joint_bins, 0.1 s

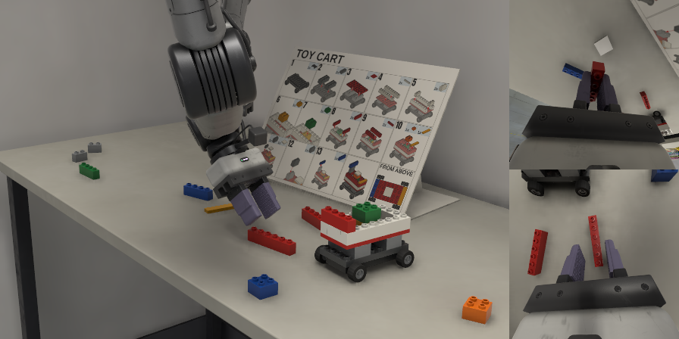R joints 17 2 -113 77 -11 -103 -39, 153 9 55, 57 -34 -75, -52 -86 0, 36. L joints -16 57 -73 121 -1 -63 -13, 28 259 114, -1 0 -100, 100 -8 -1, 15. Torso joints 589. Base. Camera 404 -1137 488, -21 93 -29, 97 22 0

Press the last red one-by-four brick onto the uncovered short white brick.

128 128 128 128 128 128 128 96 135 122 135 131 140 117 132 0 128 128 128 128
